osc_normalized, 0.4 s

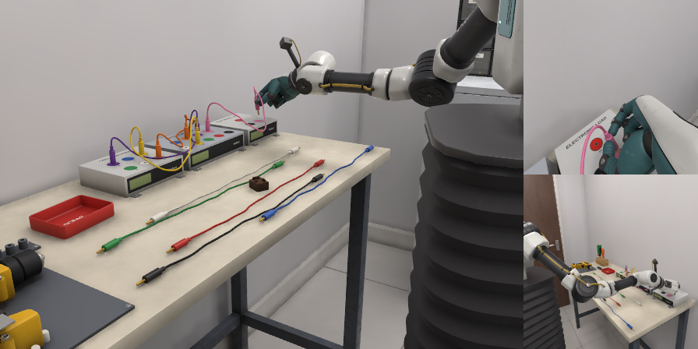R 570 -632 94, 75 21 -63, 27 -96 0, 2, tips 18 34 107, 19 57 108, 6 46 62, -10 43 56, -22 42 51. Base. Camera 231 761 390, 21 -92 -33, -97 -22 -1

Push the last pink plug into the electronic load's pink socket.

[-0.009, -0.001, -0.034, 0.005, -0.037, -0.007, 1.00, 0.000, 0.000, 0.000, 0.000, 0.000, 0.000, 0.000, 0.000, 0.000, 0.000, 0.000, 0.000, 0.000, 0.000, 0.000, 0.000, 0.000, 0.000]
